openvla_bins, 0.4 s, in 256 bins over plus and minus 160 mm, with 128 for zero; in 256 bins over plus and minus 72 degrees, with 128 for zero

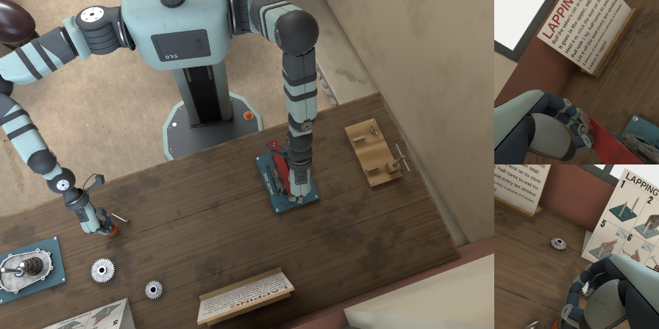R -402 174 1238, 39 24 89, 10 95 -30, 0, tips 14 33 90, 17 42 91, 6 37 57, -8 35 51. L 137 78 1222, 2 29 96, -11 -95 30, 10, tips 12 -29 104, 20 -54 105, 5 -50 104, -8 -34 52. Base. Camera 1335, -2 -31 -95

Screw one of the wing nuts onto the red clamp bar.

128 128 128 128 128 128 0 128 128 128 128 128 128 128 128 128 128 128 128 129 130 128 129 154 210 0 129 125 128 128 129 128 128 128 128 128 128 126 128 128 128
